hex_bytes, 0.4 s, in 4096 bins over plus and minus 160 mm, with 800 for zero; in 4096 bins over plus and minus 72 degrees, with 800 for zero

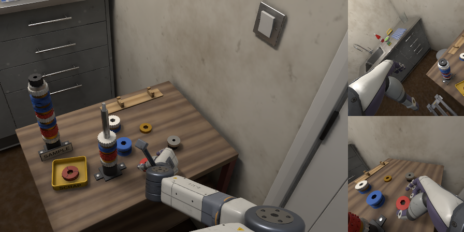R -15 786 636, -49 72 50, 71 0 70, 41, tips 15 8 125, 15 85 126, 6 44 74, -10 40 66, -21 39 60. L -456 410 606, 0 100 0, 25 0 -97, 96, tips 15 12 123, 21 -106 124, 4 -106 125, -13 -107 122, -28 -104 102. Base. Camera 828, 5 68 73, 100 -7 0

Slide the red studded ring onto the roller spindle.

7667F78F1800800800925800800800800800800800800800800800800800800800800800800800800800000800800800800800800800800800800800800800800800800800800
